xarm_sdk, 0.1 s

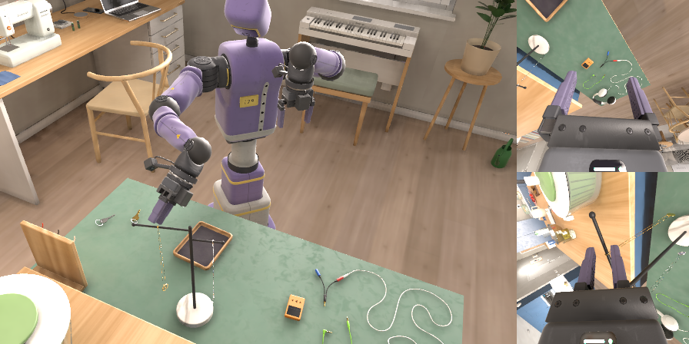R 505 -410 1121, 37 -65 -66, -44 51 -74, 20. L 378 -16 1235, 0 0 -100, 0 100 0, 68. Camera 1201 -491 1819, -70 33 -63, 38 92 6
right.set_servo_cartesian([504.9, -409.9, 1121.3, -131.6, -5.8, -145.6])
right.set_gripper_position(250)
left.set_servo_cartesian([378.2, -16.1, 1234.8, 179.9, 0.1, -179.9])
left.set_gripper_position(850)

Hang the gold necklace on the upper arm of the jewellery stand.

right.set_servo_cartesian([505.0, -409.8, 1121.3, -131.6, -5.8, -145.6])
left.set_servo_cartesian([378.3, -16.1, 1234.7, 179.9, 0.1, -179.9])
